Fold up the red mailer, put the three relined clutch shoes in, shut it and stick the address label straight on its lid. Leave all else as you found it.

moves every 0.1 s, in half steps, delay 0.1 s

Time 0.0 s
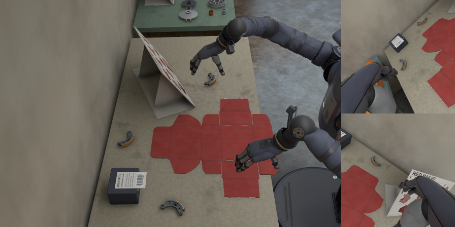C543 R520737559500600500401500516096t515488623i521606624m504606625r487607622l472604602e587724615 L552747448500600500599500485096t515512623i521394624m504394625r487393622l472396602e633732397

hold
R500496500 L500496500
R500488500e500488500 L500488500e500488500
R500476500e500476500 L500476500e500478500
R503466501e500466500 L501466502e500466500
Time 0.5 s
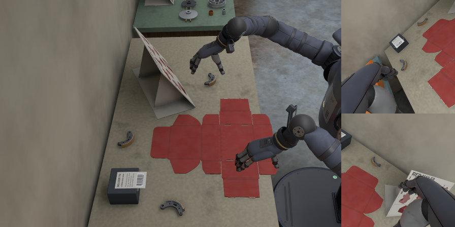C543 R520735559500600500401500516096t515488623i521606624m504606625r487607622l472604602e587723615 L552745448500600500599500485096t515512623i521394624m504394625r487393622l472396602e633730397

R503456501e499460498 L501456502e503456501
R500450500e501454497 L500448500e503448503
R500454500e501456497 L500454500e503454501
R500460500e500460500 L500460500e500460500
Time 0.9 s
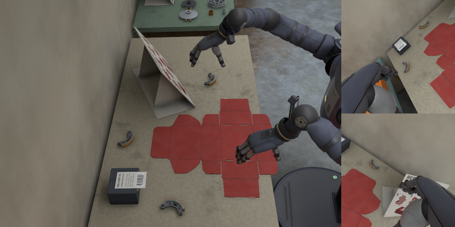C543 R520725559500600500401500516096t515488623i521606624m504606625r487607622l472604602e587714615 L552735448500600500599500485096t515512623i521394624m504394625r487393622l472396602e633721397

R500460500e500460500 L500460500e500462500
R500462500e500462500 L500462500e500462500
R500462500e500464500 L502464499e500464500
R500464500e498464501 L503464501e499464498
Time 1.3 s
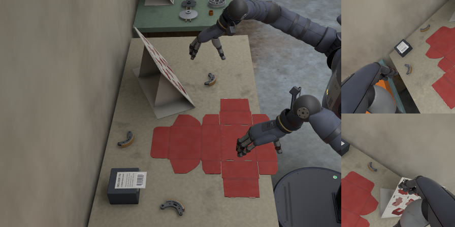C543 R520717559500600500401500516096t515488623i521606624m504606625r487607622l472604602e587706614 L552727448500600500599500485096t515512623i521394624m504394625r487393622l472396602e633712397

R500458500e500458500 L500458500e500458500
R500458500e501458502 L500458500e500458500
R501456502e500458500 L500456500e500456500
R501458502e500458500 L500456500e500458500
